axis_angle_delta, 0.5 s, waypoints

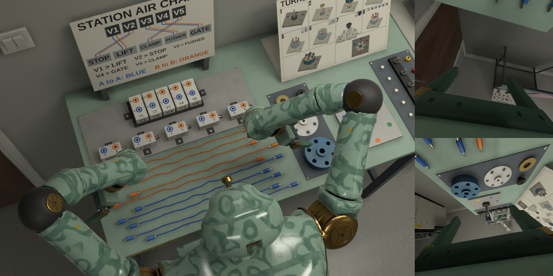R 394 -336 161, -1 -74 -67, 100 0 -1, 110. L 395 329 163, 0 73 -69, -100 1 0, 110. Base. Camera -51 175 1461, 36 -17 -92, -36 -93 3

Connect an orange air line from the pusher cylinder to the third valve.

right position: 4.2 4.6 -4.2; gripper: 3.1
left position: 4.1 -3.7 -4.1; rotation: -1.00 -0.05 -0.02 0.2; gripper: 3.0
base: 0.0 0.0 0.0
